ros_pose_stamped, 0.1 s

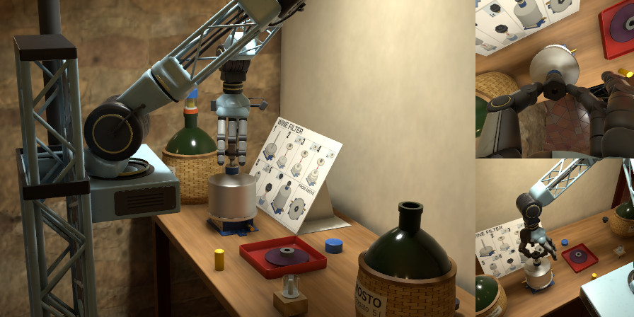R 451 313 241, 0 1 -100, -36 -93 -1, 40, tips 0 -33 175, 30 95 176, 0 30 178, -30 94 176. Camera -205 -1573 774, 32 91 -27, 94 -34 0
pose: {position: {x: 0.4505, y: 0.3131, z: 0.2411}, orientation: {x: -0.983, y: 0.185, z: 0.003, w: 0.004}}
gripper: {position: 0.0401}
thumb: {thumb_x: 0.0000, thumb_y: -0.0332, thumb_z: 0.1753}
index: {index_x: 0.0303, index_y: 0.0947, index_z: 0.1762}
middle: {middle_x: 0.0000, middle_y: 0.0302, middle_z: 0.1777}
ring: {ring_x: -0.0303, ring_y: 0.0940, ring_z: 0.1758}

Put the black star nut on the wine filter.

pose: {position: {x: 0.4506, y: 0.3133, z: 0.2359}, orientation: {x: -0.983, y: 0.185, z: 0.003, w: 0.004}}
gripper: {position: 0.0255}
thumb: {thumb_x: 0.0000, thumb_y: -0.0215, thumb_z: 0.1725}
index: {index_x: 0.0303, index_y: 0.0944, index_z: 0.1764}
middle: {middle_x: 0.0000, middle_y: 0.0122, middle_z: 0.1727}
ring: {ring_x: -0.0303, ring_y: 0.0941, ring_z: 0.1758}
